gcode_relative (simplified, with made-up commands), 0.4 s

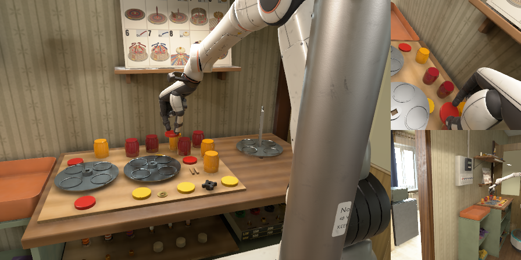R 709 123 132, -1 1 -100, 91 42 -1, 14, tips 20 42 177, 21 91 179, 10 64 89, -14 61 79, -31 59 72. Base. Camera -219 321 443, 90 -28 -32, -30 -96 1

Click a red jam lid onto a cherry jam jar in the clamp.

G91 G1 X35.3 Y-33.8 Z10.5 A-0.2 B-0.5 C2.8 S0.0
